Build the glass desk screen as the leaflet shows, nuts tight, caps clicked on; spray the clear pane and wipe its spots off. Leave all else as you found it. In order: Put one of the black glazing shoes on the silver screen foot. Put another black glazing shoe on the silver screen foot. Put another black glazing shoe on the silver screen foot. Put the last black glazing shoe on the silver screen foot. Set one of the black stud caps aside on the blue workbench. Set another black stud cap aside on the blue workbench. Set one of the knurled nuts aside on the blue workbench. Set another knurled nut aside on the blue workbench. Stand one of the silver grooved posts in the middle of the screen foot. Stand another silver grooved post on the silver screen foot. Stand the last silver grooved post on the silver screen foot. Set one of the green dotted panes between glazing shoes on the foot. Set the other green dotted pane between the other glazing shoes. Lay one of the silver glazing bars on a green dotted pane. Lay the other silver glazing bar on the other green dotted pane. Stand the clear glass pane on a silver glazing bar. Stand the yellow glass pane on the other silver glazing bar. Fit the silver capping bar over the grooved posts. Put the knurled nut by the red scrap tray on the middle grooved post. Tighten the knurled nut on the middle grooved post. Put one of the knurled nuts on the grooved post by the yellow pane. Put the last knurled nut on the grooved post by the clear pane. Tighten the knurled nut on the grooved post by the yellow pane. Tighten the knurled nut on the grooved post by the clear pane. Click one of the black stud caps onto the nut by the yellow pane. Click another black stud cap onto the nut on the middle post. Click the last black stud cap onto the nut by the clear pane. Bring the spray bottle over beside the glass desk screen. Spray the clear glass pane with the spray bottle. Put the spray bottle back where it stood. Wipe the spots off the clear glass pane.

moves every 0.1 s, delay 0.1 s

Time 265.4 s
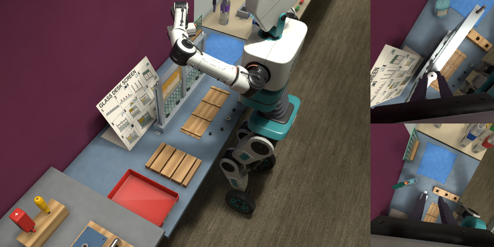C551 R544751661500600500597500475039e614709676 L493766582500600500600500504029e495701507

L500500500500553500500e496508501
L500500500500553500500
L500500500500553500500
L500500500500553500500e498507501
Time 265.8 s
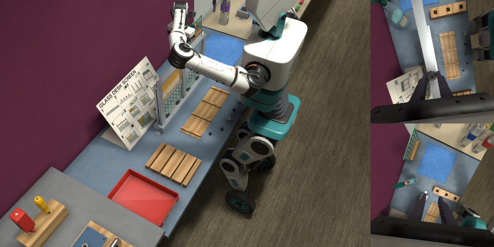C551 R544751661500600500597500475039e614708676 L493766582500600500572500430029e493706507

L500500501500553500500
L501500500500554500500
L501500500500554500500e497507500
L500500500500553500500
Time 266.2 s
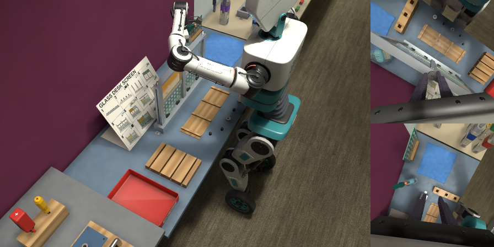C551 R544751661500600500597500475039e614709676 L493766582500600500499500400029e492709508

L500500500500553500500e498506501
L500500500500553500500
L500500500500553500500e499505501
L500500500500553500500
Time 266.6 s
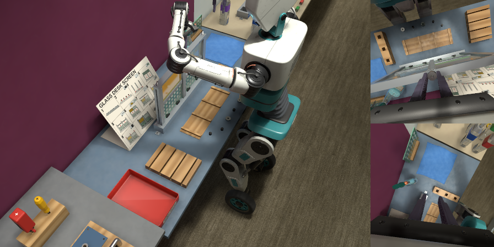C551 R544751661500600500597500475039e614709676 L493766582500600500428500431029e491711508

L500500500500550500500
L500500500500531500500
L500500500500511500500
hold
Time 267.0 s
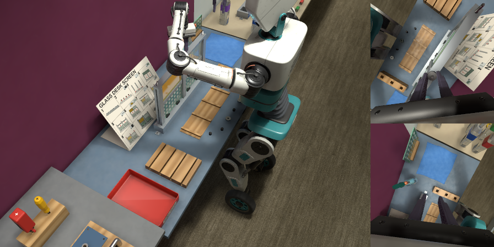C551 R544751661500600500597500475039e614709676 L493766582500600500402500480029e491714508

hold
L500500500500500500510
hold
hold
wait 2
